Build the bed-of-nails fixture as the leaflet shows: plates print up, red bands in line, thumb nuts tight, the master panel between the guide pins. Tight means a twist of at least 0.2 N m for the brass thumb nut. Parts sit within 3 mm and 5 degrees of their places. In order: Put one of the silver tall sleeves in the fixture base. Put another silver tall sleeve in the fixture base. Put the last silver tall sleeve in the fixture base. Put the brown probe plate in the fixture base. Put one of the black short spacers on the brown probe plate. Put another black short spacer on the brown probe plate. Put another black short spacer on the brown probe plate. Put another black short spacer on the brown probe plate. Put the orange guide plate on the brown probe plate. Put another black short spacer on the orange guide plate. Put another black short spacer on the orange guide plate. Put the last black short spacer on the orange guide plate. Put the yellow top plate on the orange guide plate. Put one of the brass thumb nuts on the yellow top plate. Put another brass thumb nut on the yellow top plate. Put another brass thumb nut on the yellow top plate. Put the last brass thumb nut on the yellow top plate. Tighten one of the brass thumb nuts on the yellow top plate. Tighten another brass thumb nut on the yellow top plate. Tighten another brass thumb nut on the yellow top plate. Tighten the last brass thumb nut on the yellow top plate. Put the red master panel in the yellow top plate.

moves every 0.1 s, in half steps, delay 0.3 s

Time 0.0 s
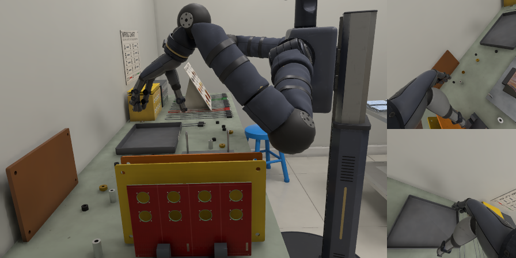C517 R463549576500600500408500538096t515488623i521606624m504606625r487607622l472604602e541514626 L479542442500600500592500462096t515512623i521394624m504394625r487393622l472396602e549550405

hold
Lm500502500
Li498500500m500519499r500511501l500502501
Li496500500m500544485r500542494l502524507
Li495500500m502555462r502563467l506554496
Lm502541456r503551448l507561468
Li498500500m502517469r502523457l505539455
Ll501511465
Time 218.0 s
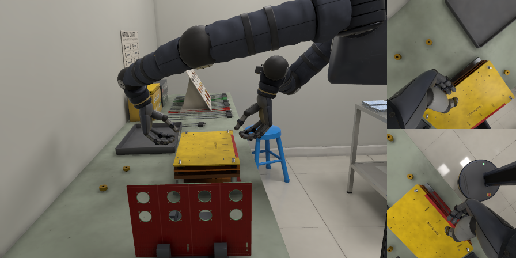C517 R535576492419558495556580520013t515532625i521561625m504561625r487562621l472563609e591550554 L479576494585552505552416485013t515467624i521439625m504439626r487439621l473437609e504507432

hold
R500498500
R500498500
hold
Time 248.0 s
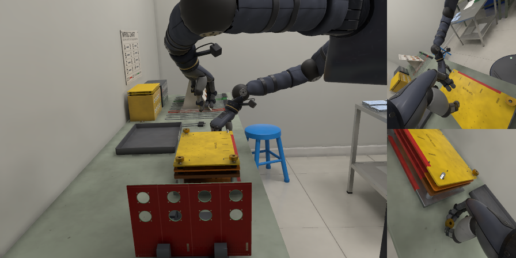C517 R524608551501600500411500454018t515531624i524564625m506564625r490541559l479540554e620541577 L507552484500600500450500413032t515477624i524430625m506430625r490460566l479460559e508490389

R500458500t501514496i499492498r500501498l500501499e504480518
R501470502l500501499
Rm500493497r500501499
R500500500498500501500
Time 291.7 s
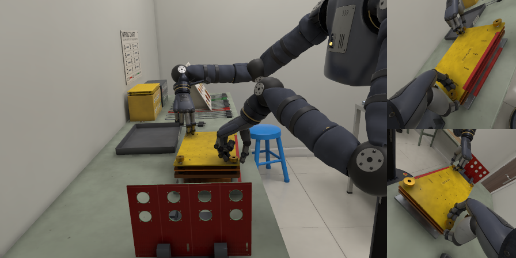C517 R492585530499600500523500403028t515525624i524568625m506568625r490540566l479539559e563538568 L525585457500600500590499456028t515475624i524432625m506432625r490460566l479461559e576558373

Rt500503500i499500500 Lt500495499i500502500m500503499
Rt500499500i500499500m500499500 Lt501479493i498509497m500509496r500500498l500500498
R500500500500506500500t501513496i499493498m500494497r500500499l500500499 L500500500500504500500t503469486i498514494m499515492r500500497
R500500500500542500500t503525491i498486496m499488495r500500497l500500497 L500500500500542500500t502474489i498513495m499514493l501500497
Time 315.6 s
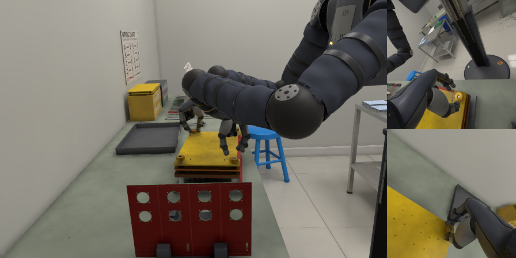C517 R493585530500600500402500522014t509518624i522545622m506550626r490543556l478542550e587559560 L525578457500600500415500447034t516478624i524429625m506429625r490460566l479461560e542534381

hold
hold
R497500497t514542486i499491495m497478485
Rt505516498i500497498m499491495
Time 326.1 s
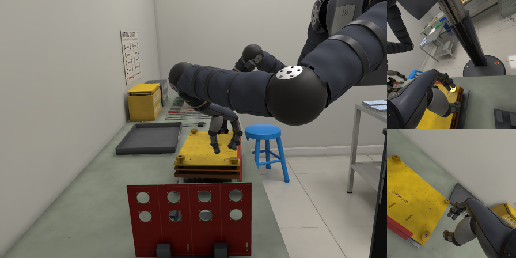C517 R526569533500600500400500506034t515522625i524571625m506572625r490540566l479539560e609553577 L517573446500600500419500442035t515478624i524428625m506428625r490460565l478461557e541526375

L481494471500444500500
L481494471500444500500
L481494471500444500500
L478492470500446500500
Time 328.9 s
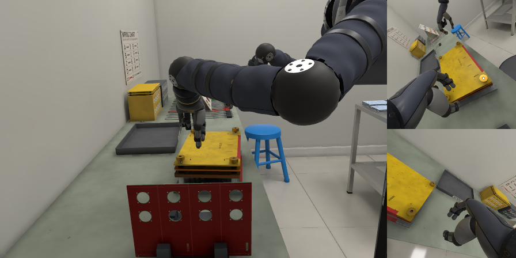C517 R542569553500600500403500526034t515522625i524571625m506572625r490540566l479539560e630552578 L500569456501600500491500400035t515478624i524428625m506428625r490460566l479461559e540523363

B500500450
B500500463
B500500478
R497498497
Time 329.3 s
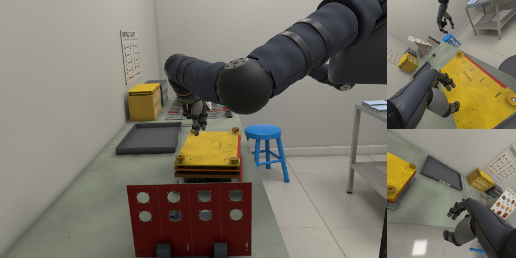C517 R561569568500600500410500545034t515522625i524571625m506572625r490540566l479539560e653552575 L501569481501600500471500404035t515478624i524428625m506428625r490460566l479461559e522522383

L498500496
L498500496
hold
hold
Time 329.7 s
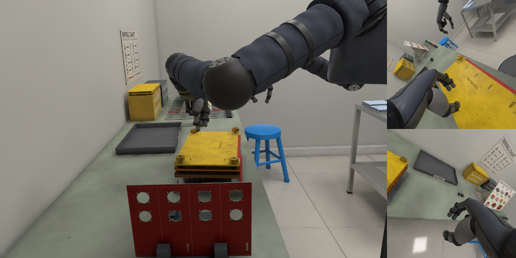C517 R567568572500600500413500550034t515522625i524571625m506572625r490540566l479539560e661552573 L502569488501600500466500406035t515478624i524428625m506428625r490460566l479461559e515522392

R497492493500496500500t500499500i500501500m500501500 L498492495500496500500t500501500m500499500
R491486484500488500500 L492486486500490500500
R482490475500470500500 L486492478500472500500
R479496468500452500500 L486502473500454500500
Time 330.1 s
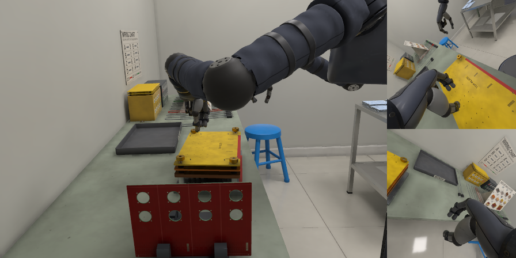C517 R567568571500600500413500549034t515522625i524571625m506572625r490540566l479539560e661552573 L502569487501600500467500406035t515478624i524428625m506428625r490460566l479461559e516522391

R480500470500444500500 L487504475500444500500
R481504471500442500500 L488504477500442500500
R481504473498442501500 L488506479500442500500
R482504475498442501500 L489508481500444500500
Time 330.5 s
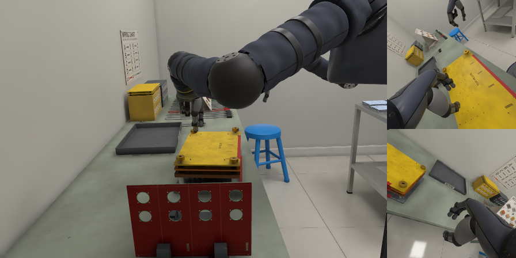C517 R563567565500600501403500524036t515521625i524572625m506573625r490540566l479539560e658551576 L499568482501600500492500400036t515479624i524428625m506427625r490460566l479461559e518520385

R485504476500440500500 L487506482500444500500
R485504476500440500500 L489506481498442501500
R484504479498442501500 L490508483498442501500
R484506479498442501500e459500505 L491506484500442500500
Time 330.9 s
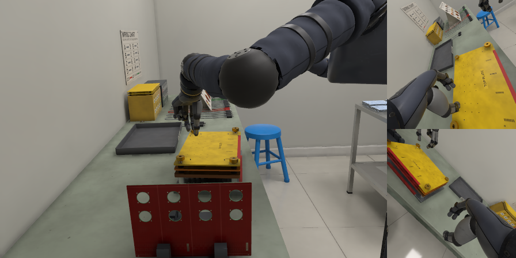C517 R559568560500600501402500480036t515521625i524572625m506573625r490540566l479539560e656546582 L496569478500600500535500406036t515479624i524428625m506427625r490460566l479461559e522518378

R486506478500442500500e452504501 L491506484500442500500
R486504478500442500500 L490508483500442500500
R487504480500442500500 L490508483500442500500
R487504480497442499500 L488508483498444501500
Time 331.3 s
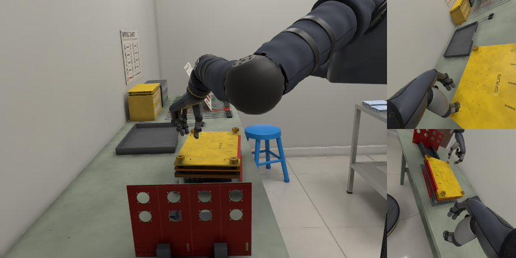C517 R555569555500600501421500439036t515521625i524572625m506573625r490540566l479539560e648544585 L494570474500600500572500430036t515479624i524428625m506427625r490460566l479461559e524521377

R485504481497442499500 L490508483498444501500
R485504481500442500500 L489510481500442500500e494526531
R487504480500442500500 L489510481500442500500
R487504480500442500500 L487510480497444499500
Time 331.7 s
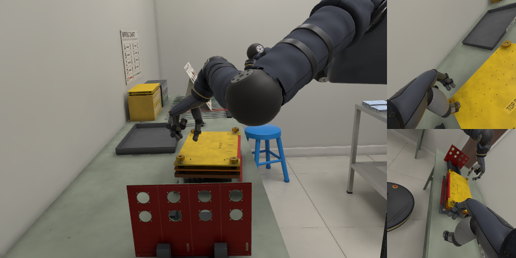C517 R552570550500600500455500411036t515521625i524572625m506573625r490540566l479539560e636544585 L491572470500600500595500467036t515479624i524428625m506427625r490460566l479461559e525527380

R486504478500442500500 L487512480497444499500
R486504478500442500500e436482489 L488514479500448500500
R485504481500442500500e438462504 L490516483500464500500
R487504480500442500500e437446511 L493518485498480501500
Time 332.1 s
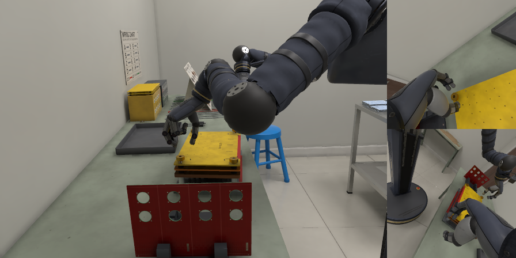C517 R549571545500600500499500400036t515521625i524572625m506573625r490540566l479539560e621543584 L489574466500600500599500511036t515479624i524428625m506427625r490460566l479461559e524533387

R486504478500442500500e435442507 L497512493498490501500
R486504478500442500500e434442499
R486504478500444500500e435444492
R483504477500444500500e434440485
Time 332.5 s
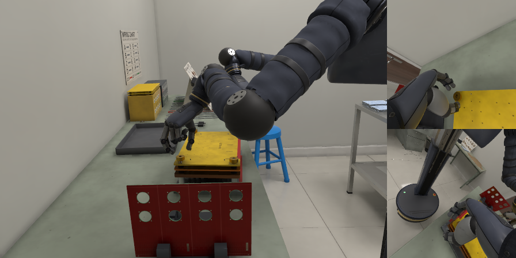C517 R546572541500600500542500409036t515521625i524572625m506573625r490540566l479539560e607536584 L487578462499600500594501535036t515479624i524428625m506427625r490460566l479461559e525537391

R483506477500442500500e433440477
R482506475500442500500e437452467
R483506472500442500500e441456461
R483508472500442500500e440454454
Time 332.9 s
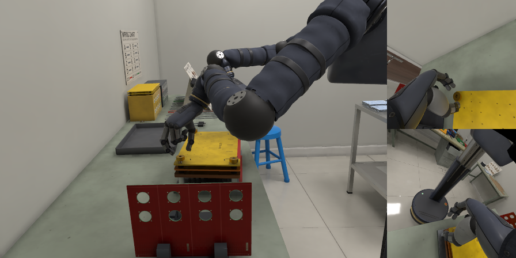C517 R542573536500600500577500437036t515521625i524572625m506573625r490540566l479539560e592523582 L487578462499600500594501535036t515479624i524428625m506427625r490460566l479461559e525537392

R481510471500444500500e449468450
R481510471500448500500e457488447
R485512476500462500500e470498458
R490514483500478500500
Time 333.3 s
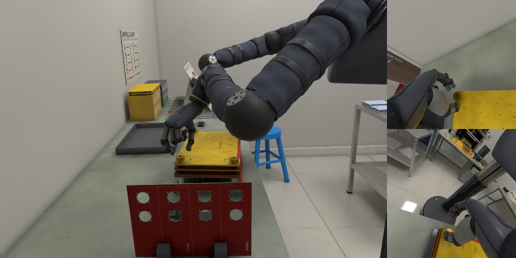C517 R538575530500600500597500476036t515521625i524572625m506573625r490540566l479539560e578512574 L487578462499600500594501535036t515479624i524428625m506427625r490460566l479461559e525537392

R494510492
hold
hold
hold
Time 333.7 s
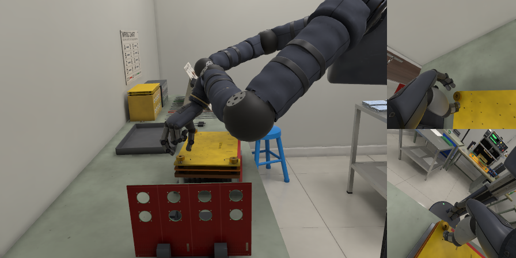C517 R535578525501600500600499501036t515521625i524572625m506573625r490540566l479539560e571511564 L487578462499600500594501535036t515479624i524428625m506427625r490460566l479461559e525538392

R499508498501500502500 L499510498501500497500
R499518498 L497520497
R499524498 L497522499
R498522501 L500520500
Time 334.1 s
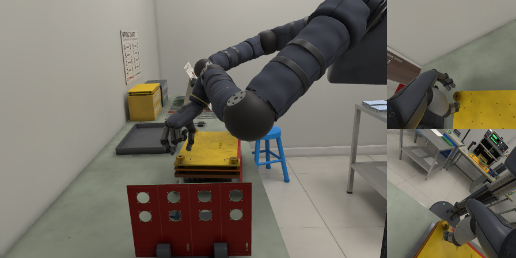C517 R535578525500600500600500501036t515521625i524572625m506573625r490540566l479539560e571511564 L487578462500600500594500535036t515479624i524428625m506427625r490460566l479461559e525538392

R498518501 L503518501
R500512500 L503514501
R502506499 L500506500
hold
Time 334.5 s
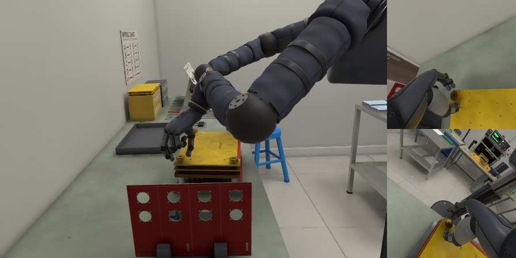C517 R534583525500600500600500501036t515521625i524572625m506573625r490540566l479539560e571513563 L486583462501600500594499535036t515479624i524428625m506427625r490460566l479461559e526539391

hold
Rt500505500i500496500m500496500 Lt500496500i500503500m500504500
Rt500506500m500495500 Lt500495500i500504500m500505500
Ri500495500m500495500
Rt500505500i500495500m500495500 Lt500496500i500504500m500505500
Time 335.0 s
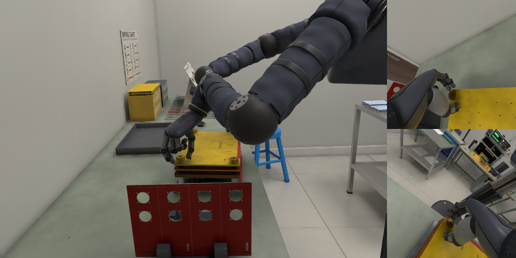C517 R535584525500600500600500501036t515521625i524572625m506573625r490540566l479539560e571514562 L486584462501600500594499535036t515479624i524428625m506428625r490460566l479461559e526539391

Rt500505500i500495500m500495500 Lt500496500i500504500m500505500
Rt500505500i500495500m500495500 Lt500496500i500504500m500505500
Rt500499500i500495500m500495500 Lt499496500i500504500m500505500
Rt500502499i499499500m500499500 Lt499501500i500504500m500500499
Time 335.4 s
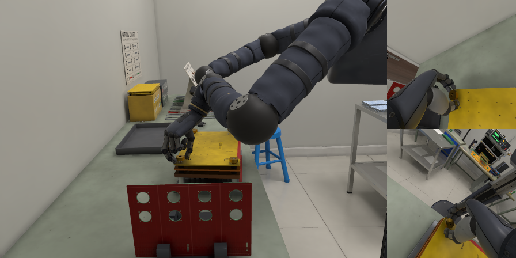C517 R535584525500600500600500501023t515528625i524566625m506566625r490540566l479539560e571514562 L486584462501600500594499535025t515473624i524433625m506434625r490460566l479461559e526539391

Rt501509497i499497499m500497498r500500499l500500499 Li500504501m500499500
Rt502517495i499495498m500495497r500500497l500500497 Lt500496499i499500500m500503499
Rt502520494i499492497m499492496 Lt501489498i499503499m500506499r500499499l500500499
Rt502518495r500500497l501500497 Lt501488497i499503498m500506498r500500497l501500497
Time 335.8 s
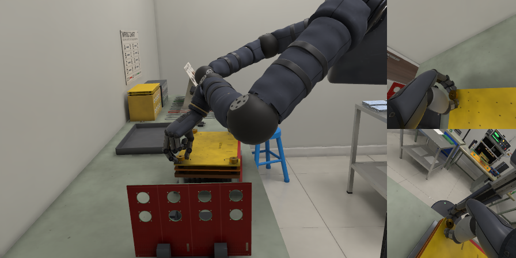C517 R535584525500600500600500501020t515528625i524563626m506563626r490540566l479539560e571514562 L486584462500600500594500535021t515473625i524437625m506436625r490460566l479461559e526539391

Rr500500497l501501498 Lt501487497i500505498m500506498
Rl501501498 Lr500500497l501499497
Rr500500497l500500498 Lm499507498r500500497l501500498
Ll500500498
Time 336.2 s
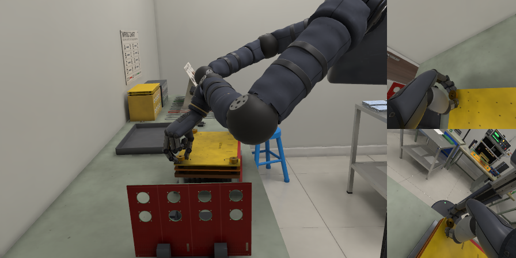C517 R534584525500600500600500501017t514530624i524563625m506562625r490540563l479540556e571514562 L486584462501600500594499535018t515471624i523438625m506437625r490460564l479461558e526539391

Rr500501497l500500498 Lr500500497l500500498
hold
Li499504499r500499497l500499498
Rr499501498l500501498
hold
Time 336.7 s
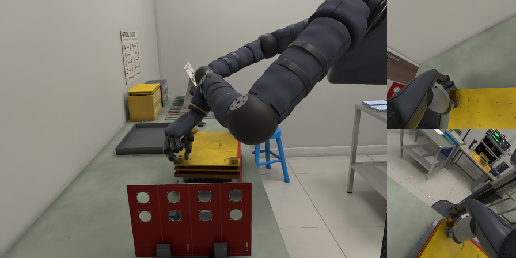C517 R534584525500600500600500501017t514531624i524563625m506562625r490541559l479540553e571514562 L486584462501600500594499535017t515471625i524439625m506438626r490460560l479460554e526539391

Lm500506497r500499499l500499499
Rr500502499l500501499
hold
Lr499499499l500499499
R501500502498524501500 L501498502500524500500t500489497i499503499m500505498
R500500500498568501500t503516495m500494498 L500500500500568500500t500490497r500499499e504452439
R502500499500596500500 L500500500500598500500i499502499r500499499
R502500499500604500500e551514560 L500498500502606499500
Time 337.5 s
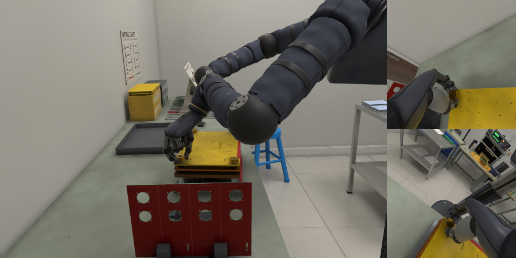C517 R534584525500600500600500501017t514531624i524563625m506562625r490543556l478542551e571514562 L486584462501600500594499535017t515471625i524439625m506438625r490458557l478459551e526539391

R502500499498602501500 L500498500503602501500t499487496i500503499m501506497
R502500499498594501500 L500500500503594501500t499483495i500506499m500508497e504432455
R502498499498586501500 L500500500502586499500t499481494i499507498m500509496
R502500499498576501500 L500498500502576499500t500481494
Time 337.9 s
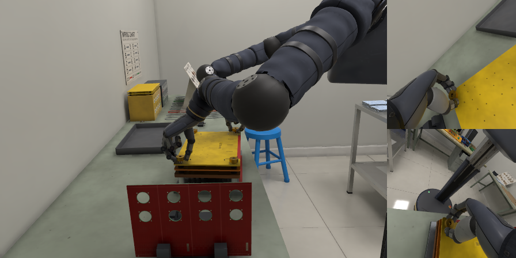C517 R534584525499600501581501441017t514530624i524563625m506562625r490543556l478542551e579518571 L486584462501600499596499472018t516471624i523438625m506438625r490457556l478458551e528527376

R502500499498568501500e552500543 L499498498504568498500t500482494
R501498497498564501500 L497498499502564499500t500483495i499505499
R501498497498564501500 L497498499503564501500
R501500497498566501500 L498498501502566499500
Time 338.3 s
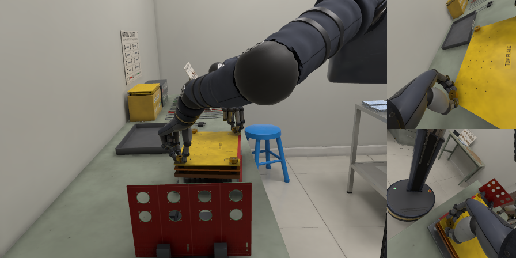C517 R534584525500600501528501404017t514530624i524563625m506562625r490543556l478542551e592521583 L487584462501600499559499419017t515470624i524439625m506438625r490457556l478458551e527515370

R501500497501566502500 L498500501502566499500t498485496m500508497
R501500497501570502500 L498498501502570499500t498487496i499505498m500507497
R503500497500576500500e544522511 L498498501502578499500t497487496i499504498
R502500495498578501500e555562495 L498498501500582500500t497489497m500506498
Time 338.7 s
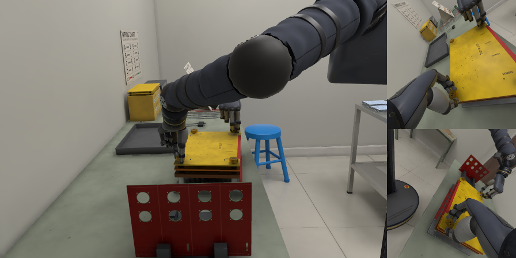C517 R534584525500600500478500402017t514530624i524563625m506562625r490543556l478542551e602520590 L487584462501600499514499401017t516470624i524438625m506438625r490457556l478458551e525514372

R500500496499586503500e559596471 L499498503500588500500
R500500496501594502500e553614446 L499498503500594500500t497487496i499506499m500508497
R498500496501600502500 L498498501500600500500t497486496
R498500496501604502500t504515496i499494498m500494498 L498498501500604500500t497488496i499505499m500507497e457496591
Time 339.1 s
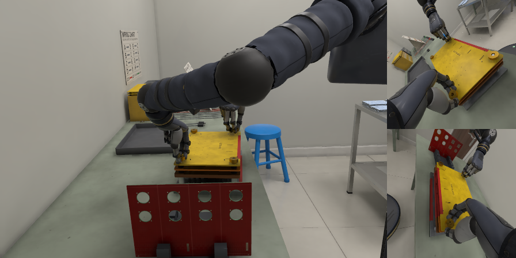C517 R535584525500600500430500429017t514530624i524562625m506562625r490543556l478542551e612525592 L487584462500600500458500409017t516470624i524438625m506437625r490457556l478458551e520518381

R498498496501606502500t502507498i499497499m500497499 L497498503499608498500t499495499i500502499m500503499
R497498497501606502500t500499500i500501500m500501500 L497498503497606499500t501501500i500499500m500499500
R497500499503576501500t500498500i500502500m500502500 L499498503498574501500t501502500i500498500m500499500
R499500498t500498500i500503500m500503500 L500500500498530501500t500503500i499497500m500498500
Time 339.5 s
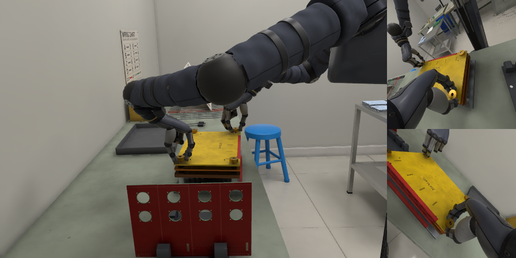C517 R535584525500600499400500496017t513530624i524562625m506562625r490543556l478542551e619546580 L487584462500600501408500462017t515470624i524438625m506437625r490457556l478458551e512520398

R499500498502474499500t501497500i500504500m500504500 L500500500497476499500t500504500i499497499m500497500e501496488
R499500498502424499500t501496500i500504500m500505500r500499502l500499501 L500500500497426499500t499505500i500496500m500494500r500501502l500501501
R503500501502400499500t501497500i500504500r500498506l501498505 L500500500498400501500i500496500m500496500r500502506l501502505
R503498501500394500500t501499500r500499504l500498504 L502500499500394500500t499502500r500501504l500502503
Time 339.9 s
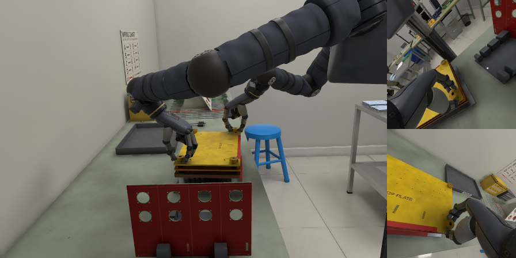C517 R535584525499600500412499547022t513527624i524564625m506565625r490543556l478542551e615556567 L486584462500600501401500514022t516472624i524435626m506435626r490457556l478458551e509520410

R500498500500396500500t501500500r500497504l501498504 L502498499500396500500i500499500r500502504l501502505e534492410
R500498500500398500500t501500500r500498504l500499504 L501498497500400500500r500501505l500501504
R499498503498402501500i500500501e467428539 L502500499502404499500
R499498503498408501500 L502500499502408499500r500499503
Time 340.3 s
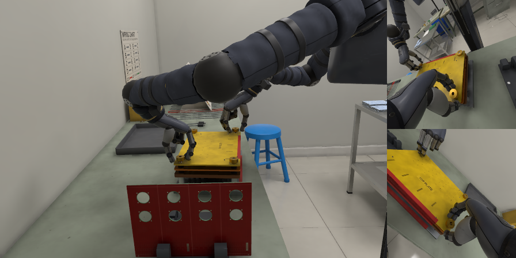C517 R535584525500600500401500483031t514524624i524569625m506569625r490541560l478540554e619545582 L486584462500600500413500450031t515476624i523430625m506430626r490459560l478460554e513520396

R499498503498414501500r500500502l501500502 L502500499500412500500r500500502l501500502
R499498498497422499500 L502500499500422500500r500500501
R499498498500430500500r500501501 L503500501501430502500
R500500500500434500500r500501501 L501500502501434502500
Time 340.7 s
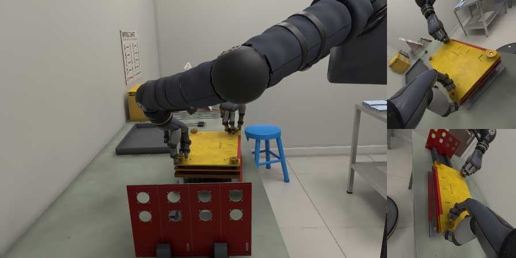C517 R535584525500600501438501421031t515524624i524570626m506570625r490539564l478539558e613531590 L486584462501600499469500405031t515477624i524430625m506430626r490460565l478461558e520517379

R498500501500434500500 L503500501500436500500
R498500501500434500500 L503500501500436500500e518516487
R500500500500434500500 L501500502500434500500e523538492
R500500500502424499500 L501500502500424500500e526560504
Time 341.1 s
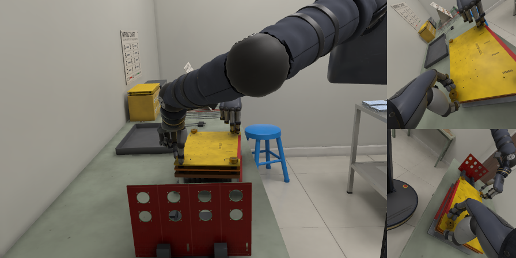C517 R535584525499600500489500401031t515524624i524569626m506570625r490540566l479539560e603529586 L486584462500600499524499403031t515477624i524430625m506430626r490460566l479461560e525512371

R500500500502410499500e428474451 L500498500500408500500
R500498500502402499500 L497500499498398501500
R498500501502396499500e432470441 L496500500498394501500
R498500501502394499500t500505500i500493500m501495500 L498500501498392501500t500495500i500505500m500506500
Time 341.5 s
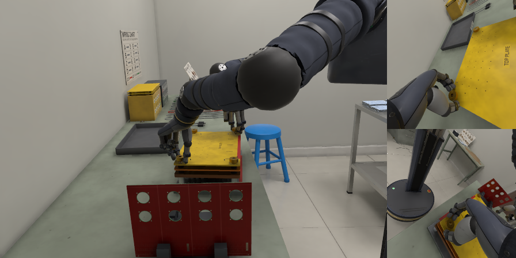C517 R535584525499600500541500409031t515524624i524569626m506570625r490540566l479539560e591527579 L487584462501600500569499427031t515477624i524430625m506430626r490460566l479461560e529520370

R500500500502394499500e449460449 L500500500498392501500
R500500500502418499500t500505500m500495500 L503498501497418499500t500495500i500505500m500506500
R499498503500462500500t500504500i500497499m500496500e482478484 L503498501496462500500t500499500i500501500m500501500
R500500500501490502500t501505499i499495498m500498499 L501500502496490500500t501491498i500503499m500504498r500500499l500500499
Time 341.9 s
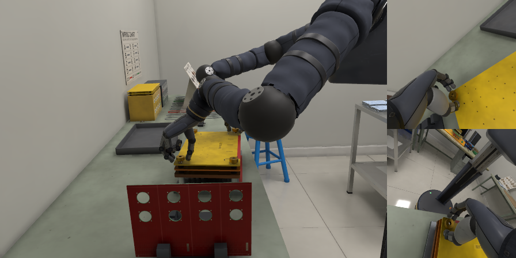C517 R534584525499600500593500464029t515525624i524568626m506569625r490540566l479539560e577521567 L486584462501600501600499498029t515476624i524431625m506431626r490460566l479461560e530536382

Rt501513496i499490497m500495497r500500497l500500498 Lt502481494i499508497m500508496r500500497l500500497
R500500500t502517495i498489497m499493497 Lt502483495i499507498l501500497
Rt502515495m499494498r500500497l501500497 Lr500500497
R500500500500508500500t502516495i498489497m500494498r500500497l501501497 L500500500500508500500t503481494i499507498m499509496r500500497l501499497
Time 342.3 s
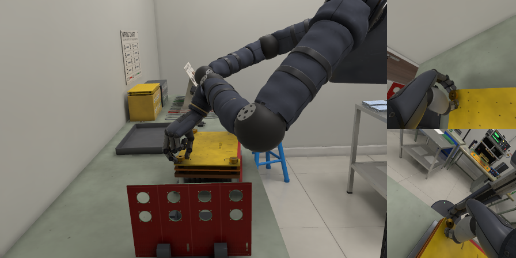C517 R535584525499600500600501501019t515529624i524564626m506563625r490540566l479539560e572515562 L486584462500600500594500535021t515472624i524436625m506436625r490460566l479461560e530544392

R500500500500546500500r500500497 L497500499500546500500t503478492i499509497m499510495
R500500500500586500500t502515496r500500497l500500498 L497500499502586499500t503476491i498510497m499511495r500500497l500500498
R500500500498602501500t502514496r500500497l500500498e547520556 L500500500502602499500t502475490m500510496r500500497l500500498
R500500500498604501500t503515495l500500498 L500500500500604500500i498509497l500500498
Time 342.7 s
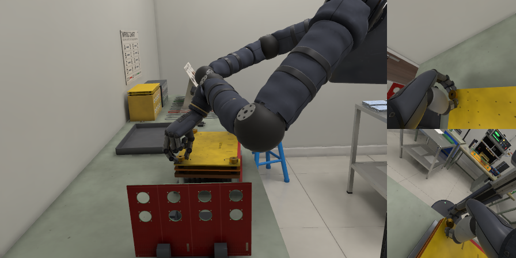C517 R535584525499600500600501499017t515531624i524563626m506562624r490540562l479539557e572516562 L487584462500600500594500533018t514470624i524438625m506437625r490460562l479461556e530543392

R500500500498598501500r500501497l500501498 L498500501502600499500t500477491r500499498l500499498
R500500500498592501500t504514496i498491498m499496499l500501498e564512559 L498500501502594499500t499478492m501509496
R500500500498584501500t504513497i498492498 L500500500503586501500e489442476
R500500500498576501500r499501499l500501499 L498500501504576500500t499479493i499508497m500508497r499499499l500499499
